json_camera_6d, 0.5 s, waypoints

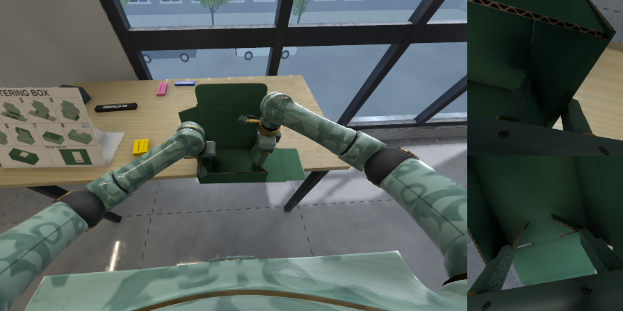R 95 -14 621, -10 55 83, 4 -83 56, 89. L -116 5 653, 2 24 97, -100 4 1, 38. Base. Camera 1367, 0 -57 -82
{"right": {"position": [0.095, -0.014, 0.621], "rotation": [-0.994, -0.088, -0.063, 0.038, -0.830, 0.557], "gripper": 0.089}, "left": {"position": [-0.116, 0.005, 0.653], "rotation": [0.041, 0.970, -0.241, -0.999, 0.044, 0.010], "gripper": 0.038}, "base": [0.000, 0.000, 0.000]}

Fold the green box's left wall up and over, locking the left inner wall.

{"right": {"position": [0.097, -0.006, 0.633], "rotation": [-0.995, -0.083, -0.055, 0.039, -0.829, 0.558], "gripper": 0.090}, "left": {"position": [-0.136, 0.006, 0.656], "rotation": [0.030, 0.970, -0.242, -0.999, 0.027, -0.019], "gripper": 0.000}, "base": [0.000, 0.000, -0.001]}
